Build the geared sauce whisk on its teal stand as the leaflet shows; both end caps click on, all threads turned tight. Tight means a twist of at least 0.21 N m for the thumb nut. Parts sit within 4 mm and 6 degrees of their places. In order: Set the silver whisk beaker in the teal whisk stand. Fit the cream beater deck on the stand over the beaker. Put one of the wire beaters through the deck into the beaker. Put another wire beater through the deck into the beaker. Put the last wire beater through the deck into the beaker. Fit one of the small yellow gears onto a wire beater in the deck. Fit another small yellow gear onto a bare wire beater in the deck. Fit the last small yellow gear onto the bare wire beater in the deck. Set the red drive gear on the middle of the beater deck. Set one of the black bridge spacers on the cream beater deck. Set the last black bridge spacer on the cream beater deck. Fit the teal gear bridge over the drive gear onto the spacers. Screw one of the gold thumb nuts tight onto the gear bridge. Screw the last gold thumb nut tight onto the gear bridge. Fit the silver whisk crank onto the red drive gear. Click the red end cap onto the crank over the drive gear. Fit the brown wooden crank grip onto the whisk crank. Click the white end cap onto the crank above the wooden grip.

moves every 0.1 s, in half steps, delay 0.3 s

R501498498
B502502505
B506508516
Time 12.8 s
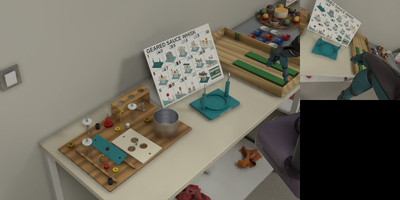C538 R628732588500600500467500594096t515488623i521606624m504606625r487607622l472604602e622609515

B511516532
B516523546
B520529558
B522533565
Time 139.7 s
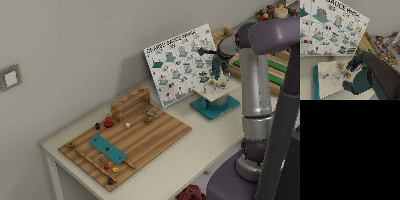C538 R572761624499600499503501600032t515523624i524570625m507570625r490541565l479539559e580659526

R407528410500492500500
R409528413500492500500
R409528413500492500500
R409530411500490500500
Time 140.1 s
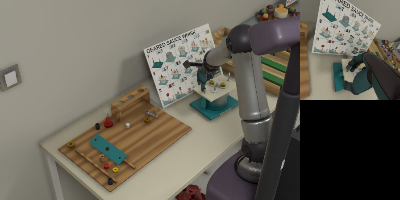C538 R555766608500600499495501600032t515523624i524570625m507570625r490540566l479539560e571656517

R407530410500490500500
R407530410500490500500
R407528412500490500500
R407528412500492500500
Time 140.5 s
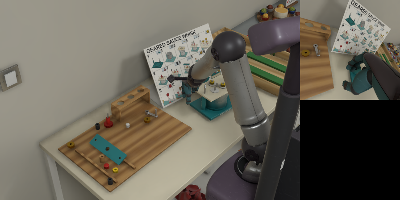C538 R537772592500600500490500599032t515523624i524570625m507570625r490540566l479539560e559656507

R409528413500492500500
R409528413500492500500
R409528413499490502500
R409528413499490502500e461530434
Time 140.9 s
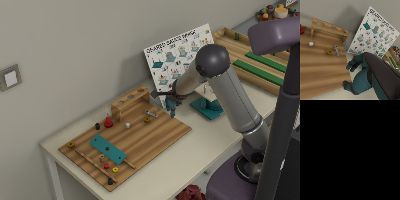C538 R517778575500600500484500599032t515523624i524570625m507570625r490540566l479539560e543661491

R409530413500490500500
R409530413500492500500
R409528413500492500500
R411528414499492502500
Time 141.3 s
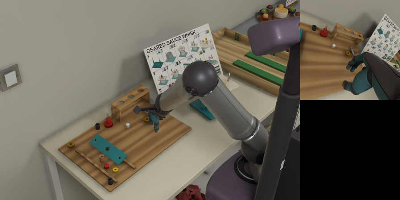C538 R502782561500600500479500598032t515523624i524570625m507570625r490540566l479539560e536665481

R411528414499490502500
R411528414500490500500
R412528414500490500500
R421526421500492500500
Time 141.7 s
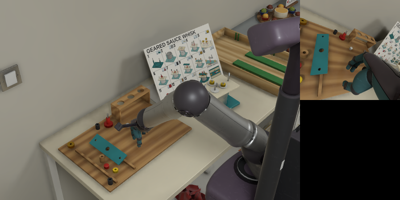C538 R484788545500600500473500596032t515523624i524570625m507570625r490540566l479539560e529673468

R433526434499494502500
R456528456
R478532478
R492524491
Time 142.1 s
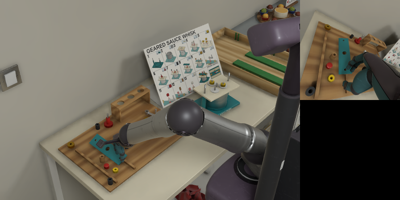C538 R468793530500600500468500595032t515523624i524570625m507570625r490540566l479539560e525681458

hold
hold
hold
hold
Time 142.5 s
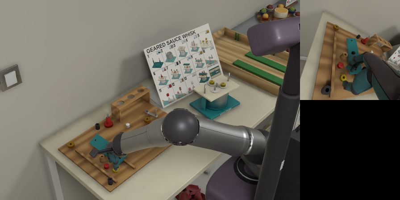C538 R463799526500600500467500594032t515523624i524570625m507570625r490540566l479539560e521687455

hold
R504498501
R505498504
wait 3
R503514499501498498500
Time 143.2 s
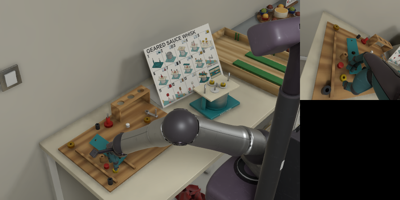C538 R463799526499600500467500594032t515523624i524570625m507570625r490540566l479539560e521687455

R504530499
R504542499
R503540499
R503526499
hold
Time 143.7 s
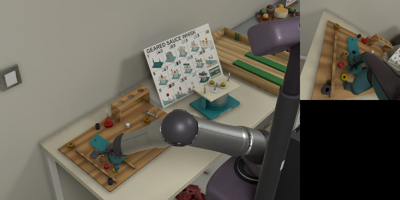C538 R463801526500600500466500594032t515523624i524570625m507570625r490540566l479539560e520689455

R504500501
hold
hold
Rt500505500i500495500m500495500
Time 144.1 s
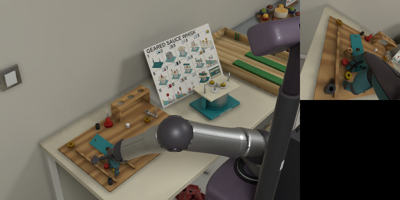C538 R463807526500600500466500594032t515523624i524570625m507570625r490540566l479539560e518693455

hold
Ri500495500m500495500
Rt500504500i500495500m500495500
Rt500504500i500495500m500495500
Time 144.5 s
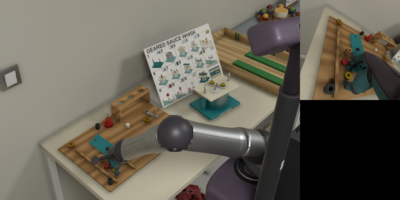C538 R464807526500600500466500594027t515525624i524567626m507567625r490540566l479539560e518693455

Rt500504500i500494500m500495500
Rt500499500i500494500m499500500
Rt500501500i500498500m500499500
Rt500508498i499498499m500497499r500500499l500500499
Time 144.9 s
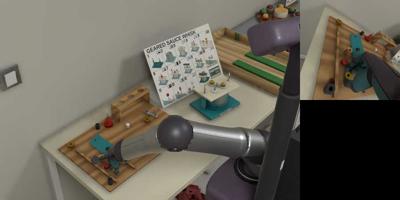C538 R464807526500600500466500594017t515530624i524561626m507562625r490540566l479539560e518693455

Rt501515496i499496498m500494498r500500497l500500497
R502496501t501509497i499497498m500496498
R502482501t501509498i499496499m499495498r500500497l501500497
R505464504t501510497i499495498m499494497r500500497l501501498
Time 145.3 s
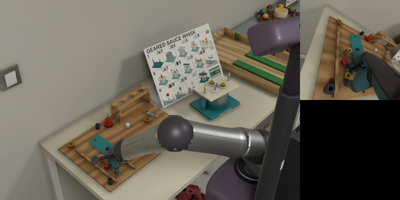C538 R464807526500600500466500594015t515530624i524559626m507561625r490540566l479539559e518692455

R520448515t501511497i499494498r500500497l501501498
R538442532500498500500r500500497l500500498
R562448556498494499500r500500497l500500498
R579458574498492499500l500500498
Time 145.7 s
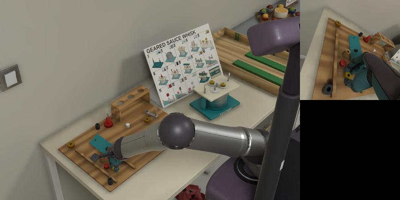C538 R464803526500600500466500594013t515531624i524559625m506560625r490540562l479540555e519690455

R591466583500492500500r500501497l500501498
R593468583500494500500
R593468583500494500500t502513496i499494498m500494498l500501499
R594466586500494500500t501511497i499495498m500495498r499501499l500501499
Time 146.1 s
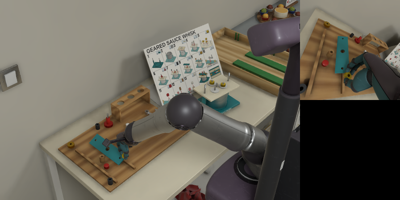C538 R475794537501600500463501593013t515531624i524559625m506560625r490540558l479540553e524679463

R593468588500492500500
R594468586500492500500m500494498r500502499
R592468585500492500500
R593466583500492500500
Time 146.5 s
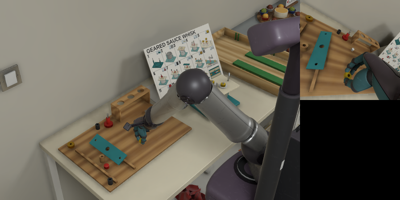C538 R492788552501600500459501591013t515532624i524559625m506561625r490542556l478542551e531669478

R587468581500494500500
R584470576500494500500
R576474569500494500500
R569476565
